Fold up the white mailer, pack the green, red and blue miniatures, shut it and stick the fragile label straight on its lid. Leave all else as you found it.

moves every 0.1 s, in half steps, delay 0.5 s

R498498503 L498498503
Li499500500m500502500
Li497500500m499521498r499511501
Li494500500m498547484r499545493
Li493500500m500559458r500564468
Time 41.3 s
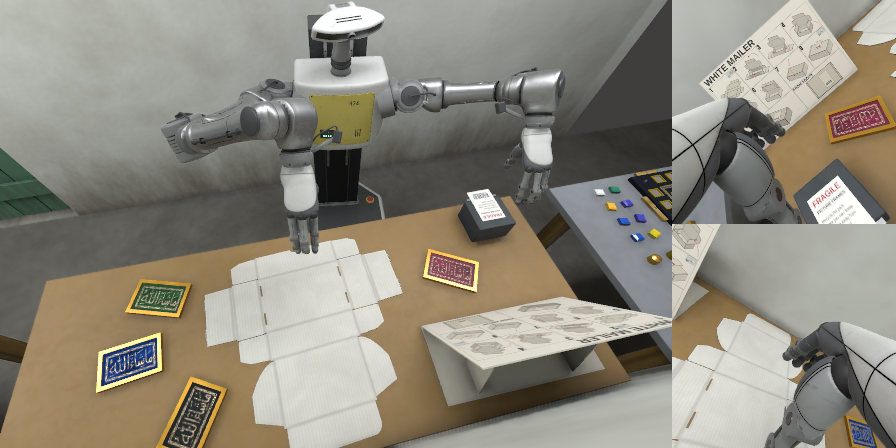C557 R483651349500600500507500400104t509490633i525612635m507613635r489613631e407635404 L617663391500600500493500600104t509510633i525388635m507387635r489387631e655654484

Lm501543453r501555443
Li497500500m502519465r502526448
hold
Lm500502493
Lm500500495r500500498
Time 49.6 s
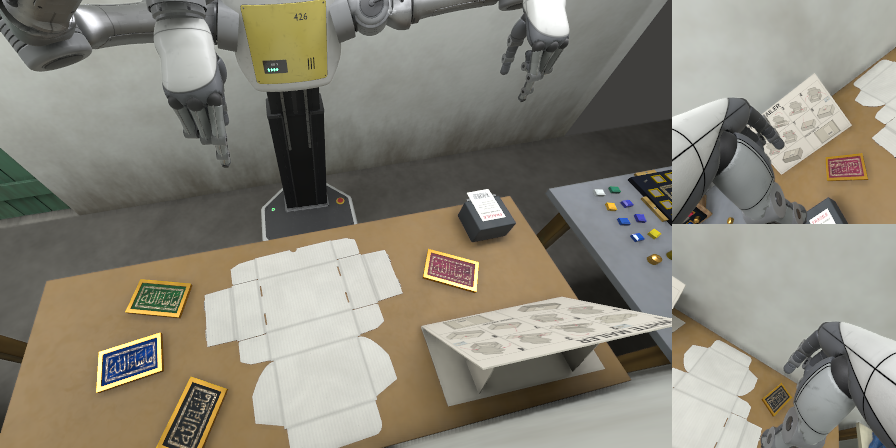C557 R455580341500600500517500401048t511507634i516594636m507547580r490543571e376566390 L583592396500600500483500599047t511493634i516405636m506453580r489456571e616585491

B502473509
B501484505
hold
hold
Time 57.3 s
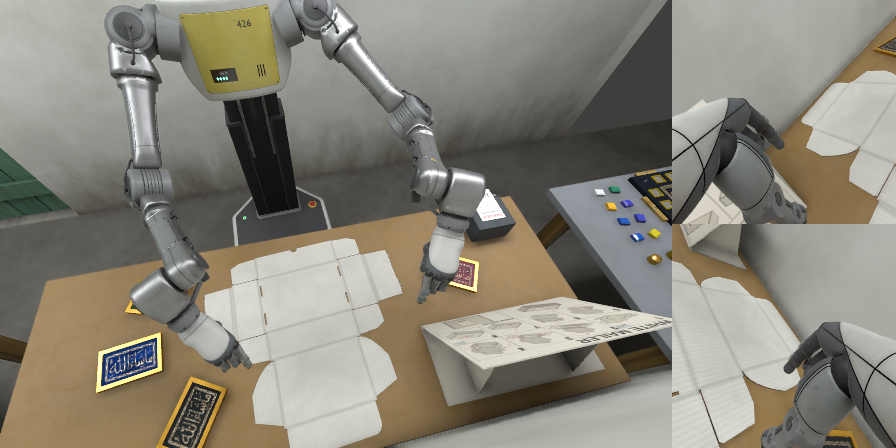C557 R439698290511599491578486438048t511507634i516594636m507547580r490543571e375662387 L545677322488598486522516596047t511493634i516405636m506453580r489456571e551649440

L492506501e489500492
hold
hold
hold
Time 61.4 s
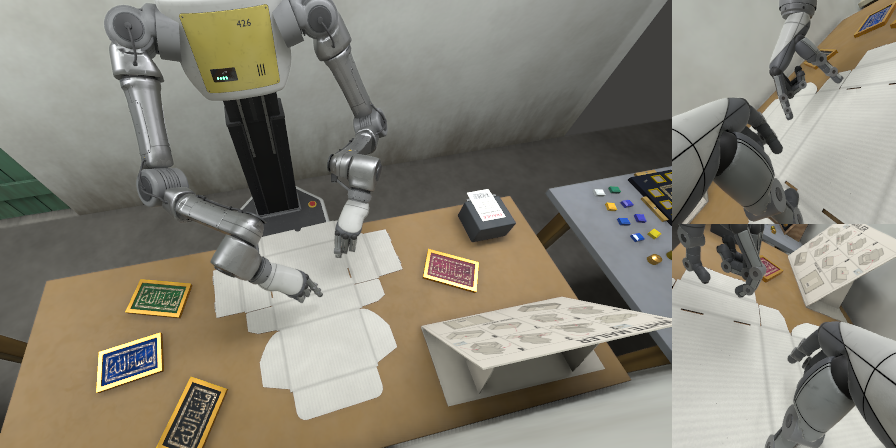C557 R474706334506599509598496479074t509490633i516613634m507547580r490543571e381665391 L501702364493596473529528591028t515481622i517420623m506453581r489457571e527689482

R499506502 L437530561492498504500
L457544543493498503500
L478550524496498502500
L491532509
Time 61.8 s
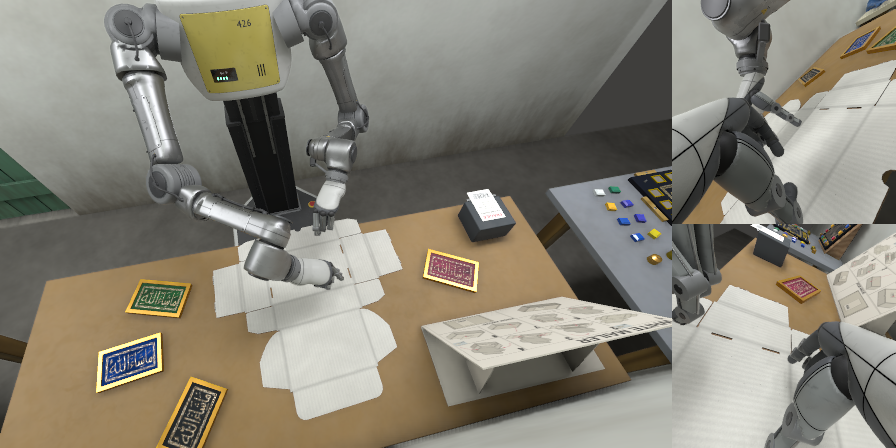C557 R487710343501599517600499500074t509490633i516613634m507547580r490543571e393658387 L485701380491593465526536590022t515476622i517424623m506453579r489456571e512696500

L498510503
hold
hold
hold
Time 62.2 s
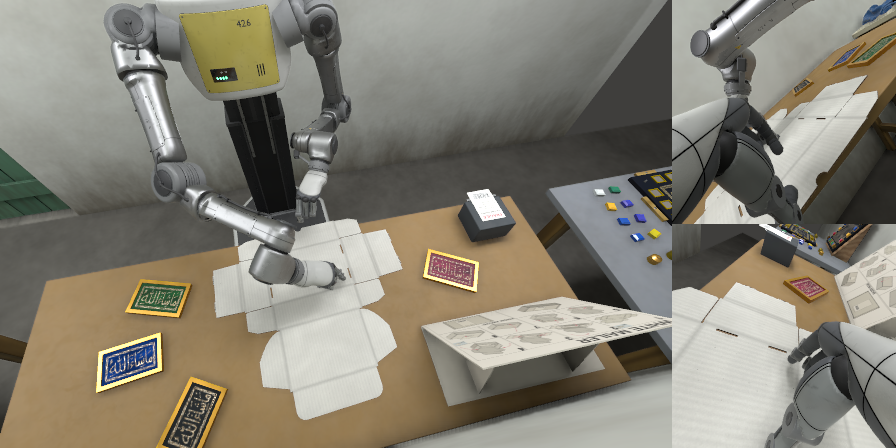C557 R488713344501598517600498503074t509490633i516613634m507547580r490543571e396658388 L473707393490590458523543587025t515478622i517421624m506453580r489456571e497697517

L497498500498500499500
R497504500 L500508497
R495514497 L501526491
R496518495 L499536487
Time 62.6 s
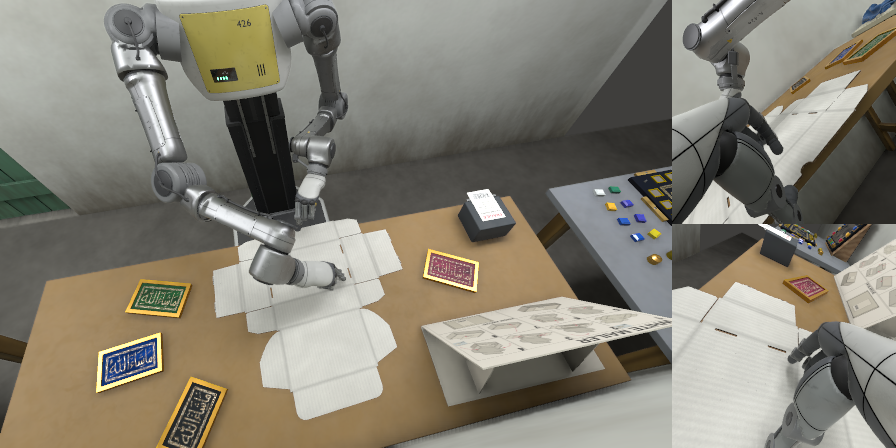C557 R488713344501598517600498502074t509490633i516613634m507547580r490543571e396658388 L472711394489590458522543587025t515478622i517421624m506453580r489456571e495696520

R498518499 L499538487500502500500
R499514502 L504530481
R496514502 L508516469
R496512502501500498500t500503501 L507498466
Rt500504501 L506486475
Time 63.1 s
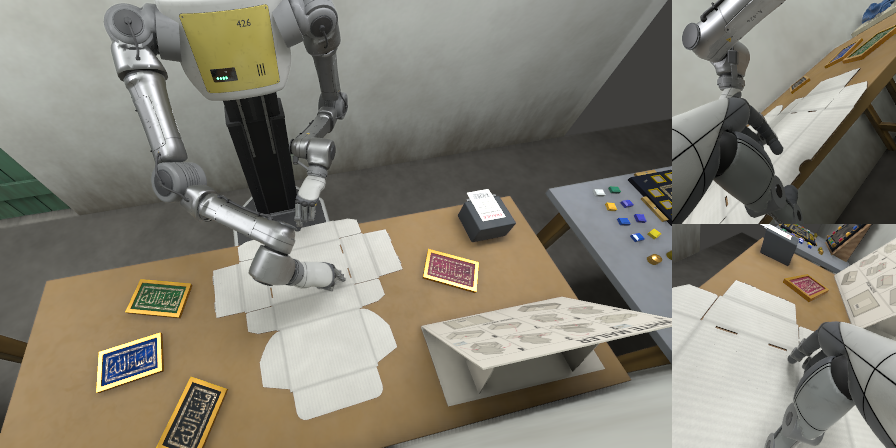C557 R487715343501598517600498502074t509490633i516613634m507547580r490543571e396658388 L472714393490590457522544587025t515478622i517421624m506453580r489456571e495696520

L503474482
R493512503t500505501i500499500 L502460487e499502477
Rt501506502 L504452483e502502472
L505452479e510502465
